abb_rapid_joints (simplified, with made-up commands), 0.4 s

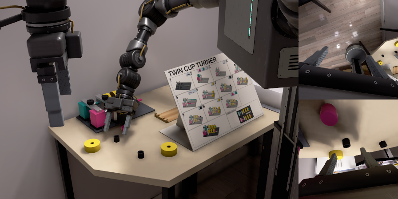R joints 64 53 -114 99 -8 -3 61, 486 -244 48, 32 58 -74, -88 48 0, 68. L joints 131 32 -129 89 -76 34 139, 560 332 439, 0 0 -100, 0 -100 0, 110. Torso joints 854. Camera 466 846 668, -9 -90 -42, -99 12 -4
T_ROB_R: MoveAbsJ [64.1,53.3,-114.3,99.2,-7.8,-3.3,60.8], v10, fine, tool0;
T_ROB_R: g_MoveTo 67.7;
T_ROB_L: MoveAbsJ [130.6,31.6,-129.4,88.7,-75.7,34.0,139.5], v10, fine, tool0;
T_ROB_L: g_MoveTo 110.0;
Set_torso [853.7];

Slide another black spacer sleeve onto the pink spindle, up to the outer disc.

T_ROB_R: MoveAbsJ [63.2,52.8,-114.3,97.9,-7.2,-2.6,60.3], v20, fine, tool0;
T_ROB_R: g_MoveTo 43.7;
T_ROB_L: MoveAbsJ [130.6,31.6,-129.3,88.7,-75.7,34.0,139.6], v10, fine, tool0;
